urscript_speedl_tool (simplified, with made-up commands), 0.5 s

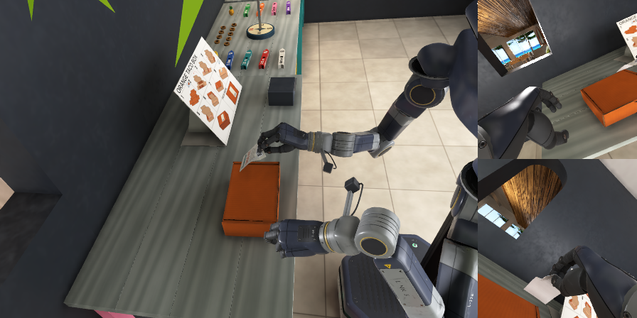R -10 690 725, -86 50 11, -50 -86 6, 0, tips 14 43 123, 24 53 125, 6 54 124, -11 43 56, -22 42 51. L 31 679 402, -21 93 31, 96 25 -11, 44, tips 15 -17 124, 24 -76 126, 6 -76 125, -10 -40 66, -21 -39 59. Base. Camera 874, -9 70 71, 99 12 0

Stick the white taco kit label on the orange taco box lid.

right: speedl(in_tool([0.102, 0.017, 0.022, -0.01, 0.02, 0.00]), a=5)
right: rq_move(254)
right: set_thumb([0.000, -0.004, 0.001])
right: set_index([0.000, 0.000, 0.000])
right: set_middle([0.000, 0.000, 0.000])
right: set_ring([0.000, 0.000, 0.000])
right: set_little([0.000, 0.000, 0.000])
left: speedl(in_tool([-0.001, 0.000, 0.000, 0.00, 0.00, 0.00]), a=5)
left: rq_move(138)
left: set_thumb([0.000, 0.000, 0.000])
left: set_index([0.000, 0.000, 0.000])
left: set_middle([0.000, 0.000, 0.000])
left: set_ring([0.000, 0.000, 0.000])
left: set_little([0.000, 0.000, 0.000])
set_base([0.000, 0.000, 0.000])
